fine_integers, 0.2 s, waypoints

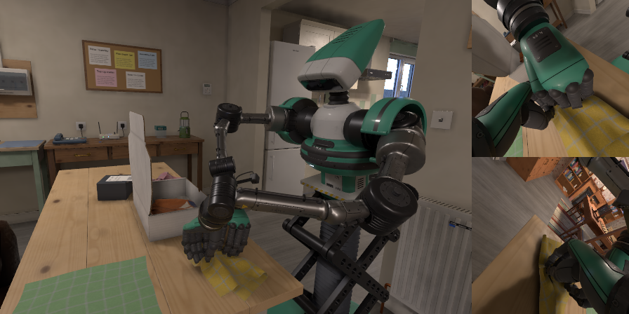R 505 107 833, 14 1 -99, 1 100 2, 0, tips 12 45 124, 20 55 125, 1 52 127, -12 47 122, -28 49 109. L 579 112 833, 0 0 -100, 0 100 0, 0, tips 14 -47 120, 16 -59 125, 3 -56 125, -12 -52 121, -28 -54 109. Base. Camera 796 638 1205, -47 -86 -21, -88 47 3
50483,10667,83295,189,30018,236,0,1196,4549,12382,1958,5484,12490,82,5194,12714,-1245,4703,12176,-2756,4944,10926,57861,11248,83339,-19,-31415,-46,0,1412,-4679,12045,1641,-5913,12542,307,-5622,12474,-1208,-5189,12129,-2774,-5367,10906,0,0,0

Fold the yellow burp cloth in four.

50453,10673,84834,206,30054,235,0,2042,8097,10372,1952,3700,11681,543,3726,11865,-1232,4741,12157,-2753,4945,10917,57938,11258,84994,-7,-31427,-59,0,1933,-7162,10642,1925,-3723,11639,425,-4660,11981,-1209,-5181,12130,-2762,-5449,10907,-5,20,4
